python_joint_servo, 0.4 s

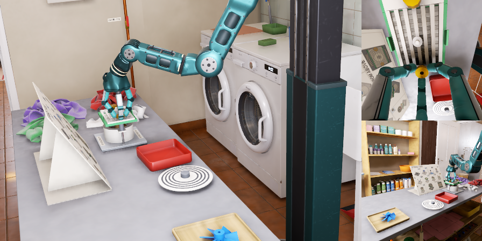R joints 19 22 86 -7 -68 -170, 539 -173 946, 0 -1 -100, -87 48 -1, 28, tips 0 -22 151, 19 11 152, -19 11 152. Torso joints 797. Base. Camera 625 1483 1514, -17 -92 -35, -98 20 -7
arm.servo_j([0.334, 0.382, 1.506, -0.123, -1.193, -2.967])
arm.gripper.move(0.028)
arm.move_thumb(0.000, -0.022, 0.151)
arm.move_index(0.019, 0.011, 0.152)
arm.move_middle(-0.019, 0.011, 0.152)
torso.move(0.797)
base.move(0.000, 0.000, 0.000)

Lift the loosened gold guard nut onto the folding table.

arm.servo_j([0.298, 0.400, 1.478, -0.297, -1.241, -2.697])
arm.move_thumb(0.000, -0.021, 0.151)
arm.move_index(0.019, 0.011, 0.151)
arm.move_middle(-0.018, 0.011, 0.151)
